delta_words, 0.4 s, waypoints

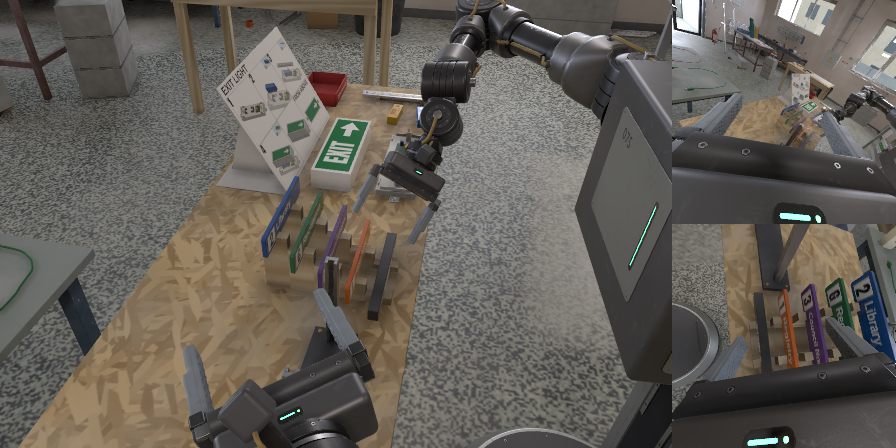R 88 620 789, -50 70 -51, -86 -49 16, 110. L -68 365 310, -36 7 93, 91 -18 37, 110. Base. Camera 1570, 0 62 78, 100 1 0

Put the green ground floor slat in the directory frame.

R right 6 down 19 near 24 tipaway 6 ccw 4 tipright 1 L right 0 B500500500
